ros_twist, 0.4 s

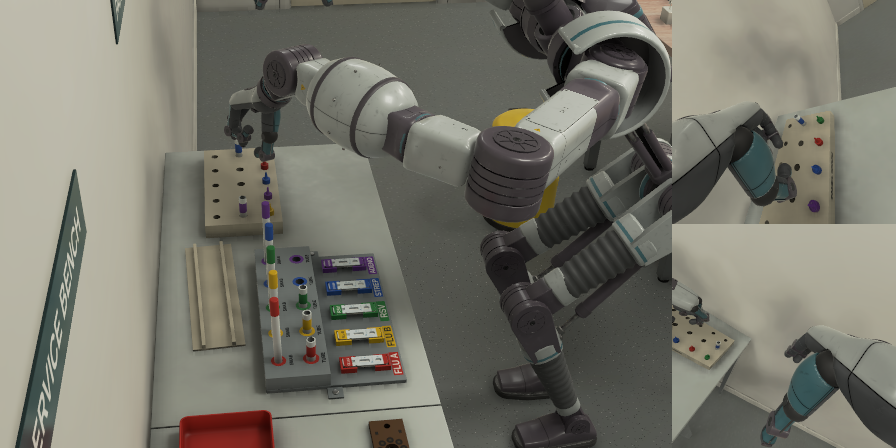R 659 -160 284, 0 0 -100, 100 0 0, 119, tips 21 -14 152, 30 130 154, 6 130 155. L 772 157 101, 15 4 -99, -57 82 -5, 17, tips 24 -32 133, 25 -84 135, 8 -54 93. Camera 792 1739 1014, -10 -82 -57, -99 11 1

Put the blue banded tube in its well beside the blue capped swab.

right_twist: {linear: {x: 0.000, y: 0.000, z: 0.000}, angular: {x: 0.00, y: 0.00, z: 0.00}}
right_gripper: {position: 0.119}
right_thumb: {thumb_x: 0.000, thumb_y: 0.000, thumb_z: 0.000}
right_index: {index_x: 0.000, index_y: 0.000, index_z: 0.000}
right_middle: {middle_x: 0.000, middle_y: 0.000, middle_z: 0.000}
left_twist: {linear: {x: 0.051, y: -0.211, z: -0.025}, angular: {x: 0.01, y: 0.01, z: 0.06}}
left_gripper: {position: 0.017}
left_thumb: {thumb_x: 0.000, thumb_y: 0.000, thumb_z: 0.000}
left_index: {index_x: 0.000, index_y: 0.000, index_z: 0.000}
left_middle: {middle_x: 0.000, middle_y: 0.000, middle_z: 0.000}
